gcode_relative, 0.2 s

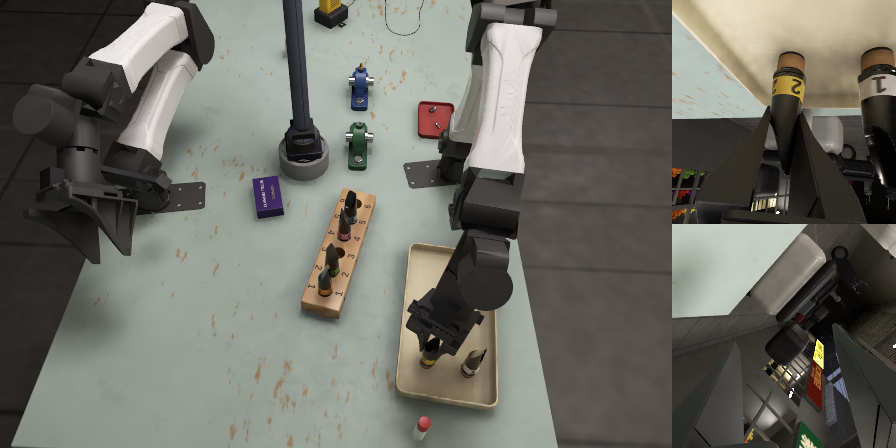R 271 -307 137, 90 1 -43, 26 79 56, 75. L 448 149 59, 45 -40 -79, 67 74 1, 21. Camera 722 -33 771, -59 8 -81, 13 99 1

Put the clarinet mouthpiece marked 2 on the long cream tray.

T2 G91 G1 X0.8 Y-0.2 Z-0.4 A-0.1 B-0.2 C0.0 S39.9
